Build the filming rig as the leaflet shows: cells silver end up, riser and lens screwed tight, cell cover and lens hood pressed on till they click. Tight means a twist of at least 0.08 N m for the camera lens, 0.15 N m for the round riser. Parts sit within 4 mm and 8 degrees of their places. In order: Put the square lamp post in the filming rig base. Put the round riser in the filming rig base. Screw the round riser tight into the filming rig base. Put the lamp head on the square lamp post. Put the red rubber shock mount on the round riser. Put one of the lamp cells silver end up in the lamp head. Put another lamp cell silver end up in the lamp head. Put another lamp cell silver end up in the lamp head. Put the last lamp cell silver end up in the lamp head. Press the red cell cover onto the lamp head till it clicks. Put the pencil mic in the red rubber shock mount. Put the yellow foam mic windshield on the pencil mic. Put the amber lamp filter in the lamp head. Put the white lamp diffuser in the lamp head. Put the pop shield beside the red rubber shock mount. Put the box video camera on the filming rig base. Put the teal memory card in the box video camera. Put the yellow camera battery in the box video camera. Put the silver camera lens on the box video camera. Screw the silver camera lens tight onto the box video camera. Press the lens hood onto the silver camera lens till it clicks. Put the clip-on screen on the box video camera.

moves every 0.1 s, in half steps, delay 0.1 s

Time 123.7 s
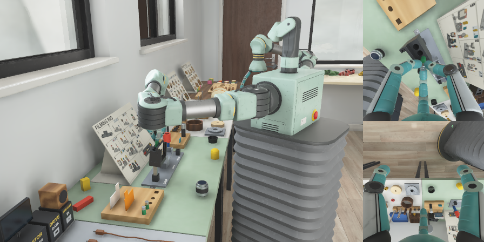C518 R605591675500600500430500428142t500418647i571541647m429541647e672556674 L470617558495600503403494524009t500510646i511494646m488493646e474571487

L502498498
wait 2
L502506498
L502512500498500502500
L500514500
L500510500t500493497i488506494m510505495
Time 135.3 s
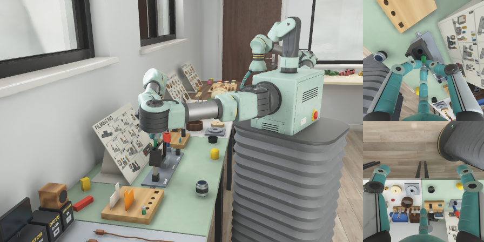C518 R605591675500600500430500428142t500418647i571541647m429541647e672556674 L469615553495600505403494524009t500512646i510494647m488493646e476572481

L502502498
L502504498
L502506498
L500504498
L500504498
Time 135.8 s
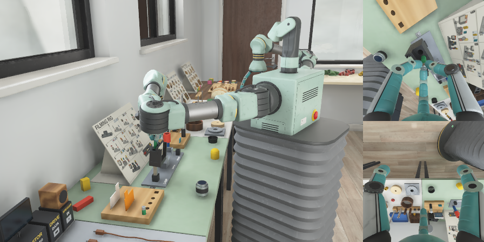C518 R605591675500600500430500428142t500418647i571541647m429541647e672556674 L469617553495600505403494524009t500512646i510494647m488493646e476573481

hold
L502500500
hold
hold
L502506500500500502500
L502512500500500504500
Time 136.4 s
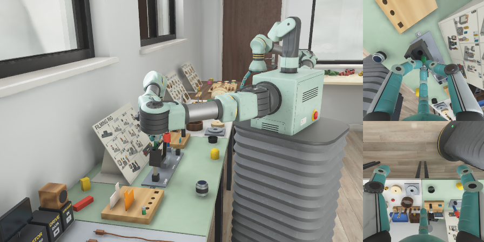C518 R605591675500600500430500428142t500418647i571541647m429541647e672556674 L469617553495600505403494524009t500512646i510494647m488493646e476573481

L502516500
L502512498t500494497i494505496m507505496
L502506498t500498499i498502499m502502499
Lt500501500i501500500m499500500
Lt500502500i502499500m498499500
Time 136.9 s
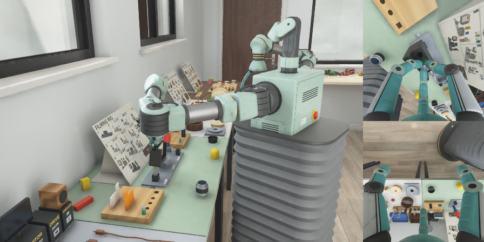C518 R605591675500600500430500428142t500418647i571541647m429541647e672556674 L469621554494600505403492524011t500513647i511494647m487493646e476574481

Lt500503500i503498500m497498500
Lt500504500i503498500m496498500
Lt500505500i506496500m496497500
Lm498499500
Lm499499500
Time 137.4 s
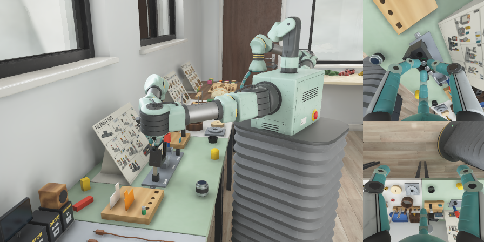C518 R605591675500600500430500428142t500418647i571541647m429541647e672556674 L469621554494600506403492524022t500519647i515491647m483490646e476574481

Lt500501500
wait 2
L502488498
L503476494i502499500
L500468480500496500500i501499500
L498468460500492498500
